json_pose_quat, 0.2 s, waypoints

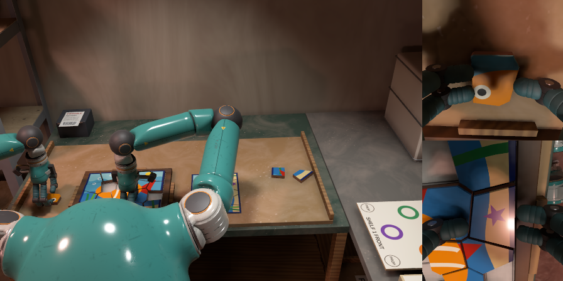R 357 -26 43, 1 2 -100, -99 10 0, 44, tips 0 -31 130, 12 30 131, -12 30 131. L 449 248 27, -1 -1 -100, 99 -10 -1, 36, tips 0 28 130, 12 -25 131, -12 -25 131. Base. Camera -623 -215 900, 84 -5 -55, -9 -100 -4
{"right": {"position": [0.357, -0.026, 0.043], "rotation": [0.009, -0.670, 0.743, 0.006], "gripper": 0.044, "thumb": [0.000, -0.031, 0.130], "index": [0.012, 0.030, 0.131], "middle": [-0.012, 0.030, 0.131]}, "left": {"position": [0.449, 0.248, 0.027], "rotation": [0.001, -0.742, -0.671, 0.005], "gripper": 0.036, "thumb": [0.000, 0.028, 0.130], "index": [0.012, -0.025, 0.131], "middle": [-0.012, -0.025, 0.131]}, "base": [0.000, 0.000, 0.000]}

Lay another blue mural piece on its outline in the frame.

{"right": {"position": [0.357, -0.026, 0.048], "gripper": 0.043, "index": [0.012, 0.030, 0.130]}, "left": {"position": [0.449, 0.248, 0.029], "rotation": [0.000, -0.741, -0.672, 0.004], "gripper": 0.021, "thumb": [0.000, 0.016, 0.125], "index": [0.012, -0.016, 0.127], "middle": [-0.012, -0.016, 0.127]}}
